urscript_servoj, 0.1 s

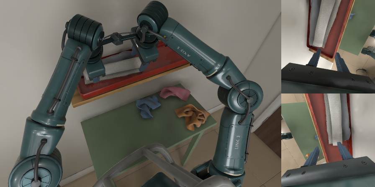R joints 152 19 -116 60 -56 97 -56, 497 -159 470, 44 0 -90, 90 1 44, 59. L joints 142 -4 -98 38 112 -104 -47, 501 7 474, 46 1 -89, -89 0 -46, 46. Torso joints 250. Base. Camera 53 44 836, 60 -29 -75, -44 -90 -1
servoj([2.6448, 0.3402, -2.0164, 1.0447, -0.9687, 1.6955, -0.9705]) # right
rq_move(117) # right
servoj([2.4786, -0.0703, -1.7067, 0.6555, 1.9632, -1.8185, -0.8258]) # left
rq_move(147) # left
set_torso([0.250])
set_base([0.000, 0.000, 0.0000])

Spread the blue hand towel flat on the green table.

servoj([2.6443, 0.3417, -2.0169, 1.0456, -0.9688, 1.6954, -0.9711]) # right
servoj([2.4782, -0.0730, -1.7069, 0.6521, 1.9629, -1.8190, -0.8267]) # left
set_base([0.000, -0.001, 0.0000])
